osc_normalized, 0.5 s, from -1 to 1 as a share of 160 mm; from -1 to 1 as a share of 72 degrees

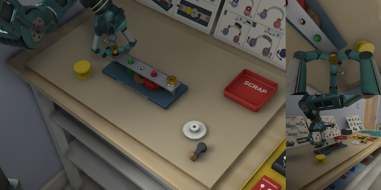R 491 -166 74, 0 0 -100, 20 98 0, 22, tips 0 -20 135, 17 10 135, -16 9 135. Base. Camera -441 -454 894, 67 16 -72, 13 -99 -9

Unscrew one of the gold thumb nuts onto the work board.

[-0.001, 0.002, 0.005, 0.001, 0.000, -0.185, 0.64, 0.000, -0.073, 0.038, 0.088, 0.056, 0.057, -0.084, 0.052, 0.052, 0.000, 0.000, 0.000]
